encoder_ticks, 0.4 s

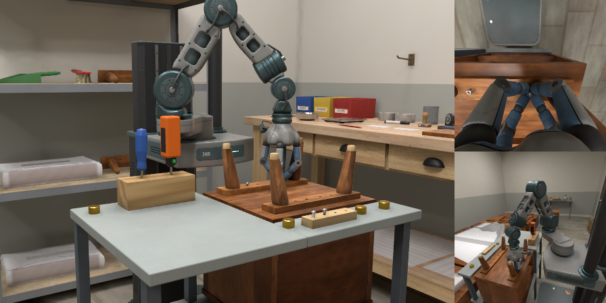R joints 48 -104 23 124 0 33 11, 349 143 34, 0 0 -100, 71 71 0, 11, tips 0 -16 156, 14 0 156, 0 14 156, -15 0 156. Torso joints 580. Base. Camera 1450 -780 321, -82 55 -15, 55 83 0
2590,867,2312,3463,2048,2419,2174,11,0,-16,156,14,0,156,0,14,156,-15,0,156,580,0,0,2048

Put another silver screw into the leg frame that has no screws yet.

2593,870,2269,3464,2047,2453,2169,24,0,-21,157,20,0,156,0,21,157,-21,0,157,580,0,0,2048
